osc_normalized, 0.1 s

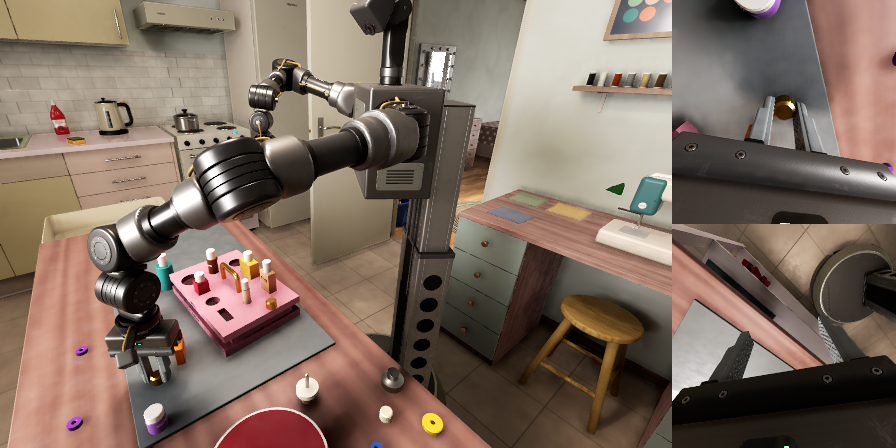R 448 -240 1043, 0 0 -100, -100 0 0, 80. L 571 488 867, 0 0 -100, 100 0 0, 24. Base. Camera 249 952 1413, -5 -90 -43, -100 5 2

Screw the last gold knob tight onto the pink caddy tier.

[0.000, 0.000, 0.000, 0.000, 0.000, 0.000, -0.45, -0.001, 0.005, 0.007, 0.000, 0.000, 0.000, 0.73, 0.000, 0.000, 0.000]
